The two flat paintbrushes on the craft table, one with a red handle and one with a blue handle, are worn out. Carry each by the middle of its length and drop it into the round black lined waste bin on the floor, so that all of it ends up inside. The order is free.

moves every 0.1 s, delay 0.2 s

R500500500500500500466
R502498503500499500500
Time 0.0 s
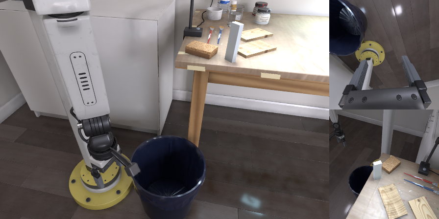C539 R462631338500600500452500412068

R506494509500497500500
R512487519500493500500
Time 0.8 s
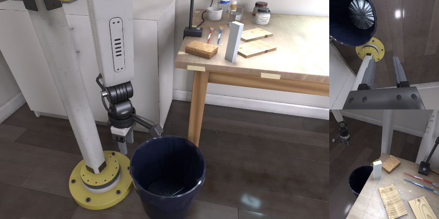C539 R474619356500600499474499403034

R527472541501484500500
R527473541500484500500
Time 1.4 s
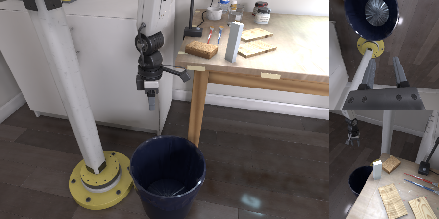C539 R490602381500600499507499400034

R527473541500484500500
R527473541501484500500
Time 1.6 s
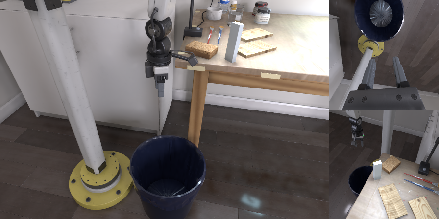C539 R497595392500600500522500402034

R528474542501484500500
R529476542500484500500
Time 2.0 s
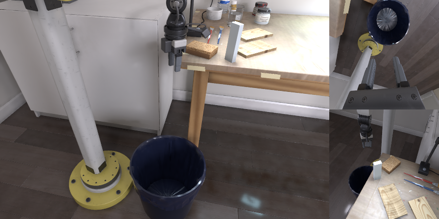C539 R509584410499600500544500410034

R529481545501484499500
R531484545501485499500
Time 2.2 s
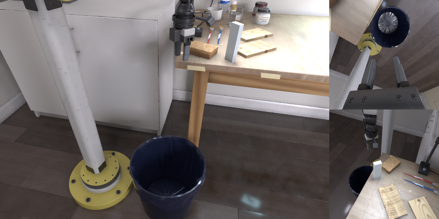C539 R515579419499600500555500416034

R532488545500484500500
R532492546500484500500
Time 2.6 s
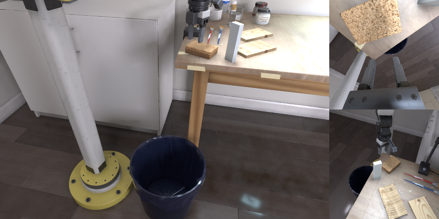C539 R528572438500600500573500432034

R533503546501484500500
R533506545501484500500
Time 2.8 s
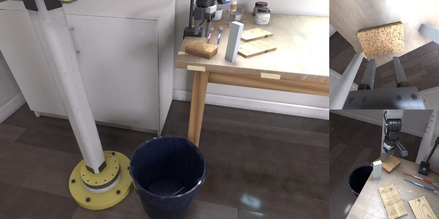C539 R535572448500600499581500441034

R533508545500484500500
R530509542500486500500
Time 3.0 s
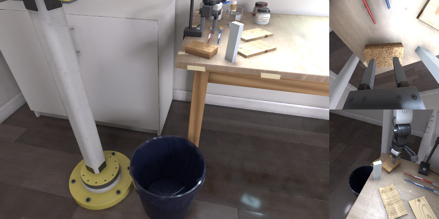C539 R542573458500600500587500451034

R526508536500488500500
R520507527501490499500
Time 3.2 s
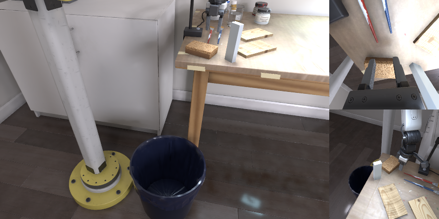C539 R549575468499600499592500461034

R514505518501493499500
R507502510
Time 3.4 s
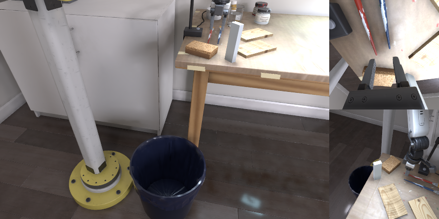C539 R554576475499600499595500469034

R503500504500499500500
R501500500
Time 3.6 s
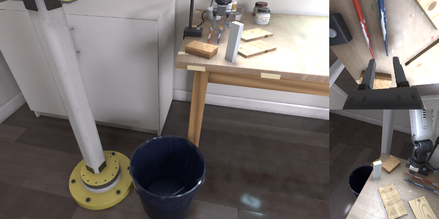C539 R556577478500600500596500473034

hold
hold
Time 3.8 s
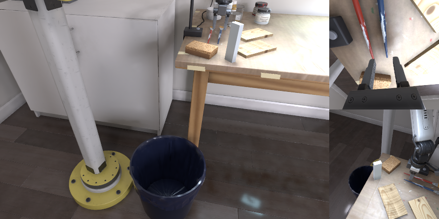C539 R557577479500600500596500474034

hold
R502501506
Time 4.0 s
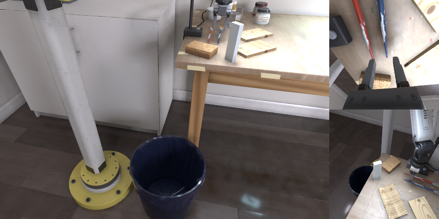C539 R556577479500600500597500474034

R505503513
R508507523
R511511530500501500500
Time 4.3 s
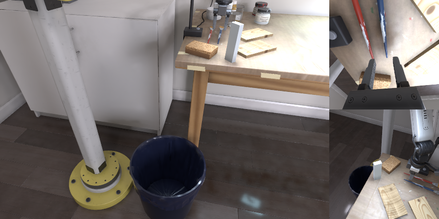C539 R557577479500600500596500474034

R510516532
R510518529
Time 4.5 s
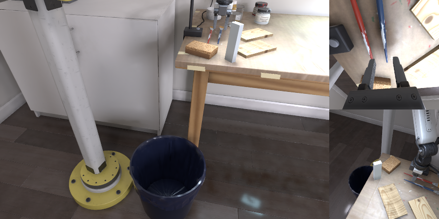C539 R559579484500600500596500474034

R507519522
R505518514
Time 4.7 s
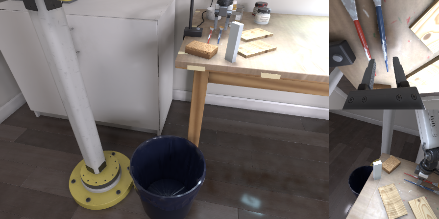C539 R561582491500600500596500473034

R503514507
R501509503
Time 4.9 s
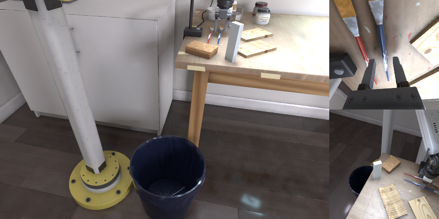C539 R562586496500600500596500473034

R500505501
hold
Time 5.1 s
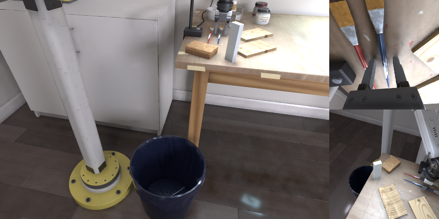C539 R563589498499600500596500473034

R501500500
R501500500500500500466
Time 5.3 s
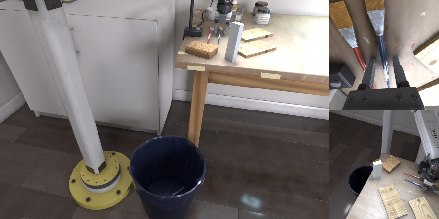C539 R563590498500600500596500473034

hold
hold
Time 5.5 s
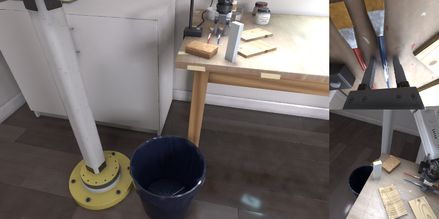C539 R563591498500600500596500473034

hold
R499498500
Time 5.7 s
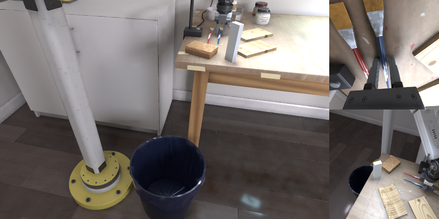C539 R563591498500600500596500473011

R499492499
R498485498
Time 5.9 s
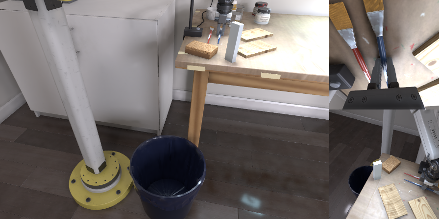C539 R563591498500600500596500473010

R494477493
R489472488
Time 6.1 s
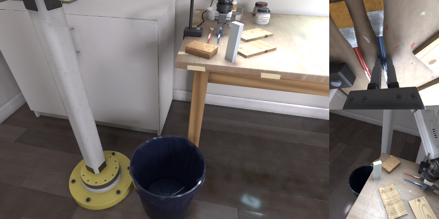C539 R563589498500600500596500473010

R488474487
R489482488
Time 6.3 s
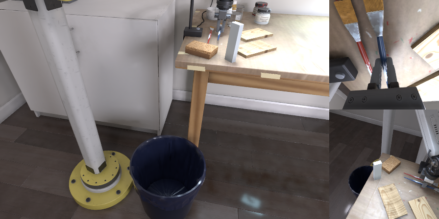C539 R562586497500600500596500473010

R492490492
R497496496
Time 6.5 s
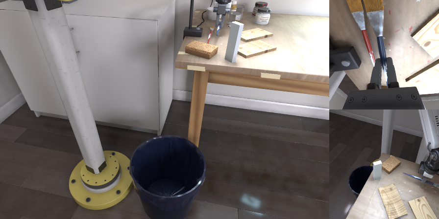C539 R560580494500600500596500473010

hold
R500500500
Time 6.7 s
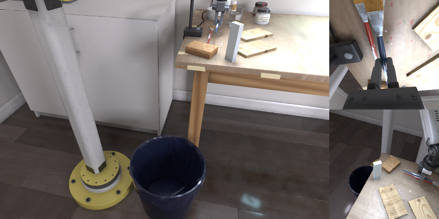C539 R557576492500600500596500473010

hold
R497498498
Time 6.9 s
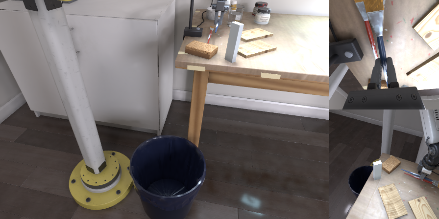C539 R557576491500600500596500473010

R493494493
R486489485
R477484477
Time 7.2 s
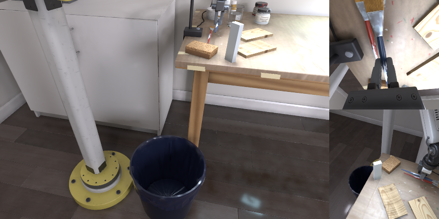C539 R557576491500600500596500473010

R469483470
R463486466
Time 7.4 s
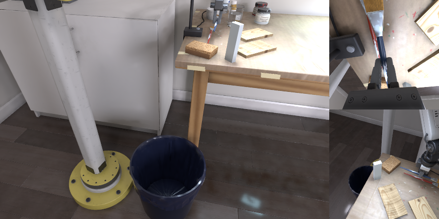C539 R554574488500600500596500473010

R460490464
R458495464
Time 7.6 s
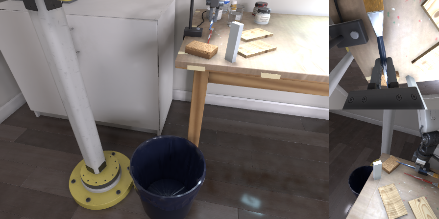C539 R548570482500600500596500473010

R457499464
R457503465
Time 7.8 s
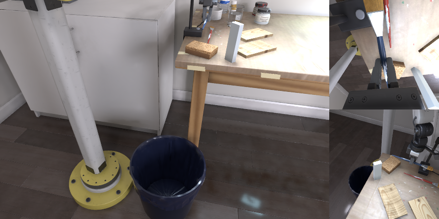C539 R539568474500600500596500473010

R457507465
R457510466
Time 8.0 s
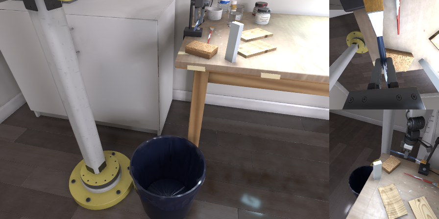C539 R533567469500600500596500473010

R458514467
R460518467
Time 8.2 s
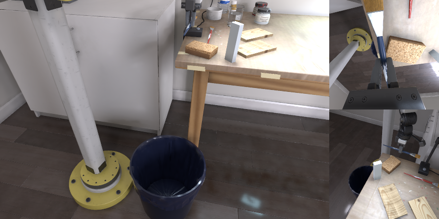C539 R523568461500600500596500473010

R462523467
R465527468
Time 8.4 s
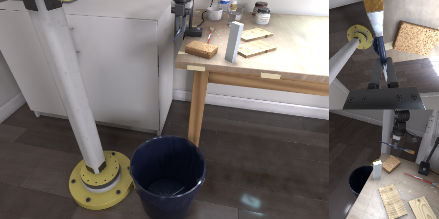C539 R512571452500600500596500473010

R468533470
R472538471
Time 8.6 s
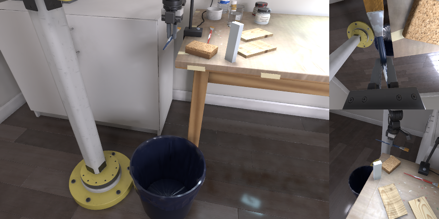C539 R506575447500600500596500473010

R478542473
R484545475
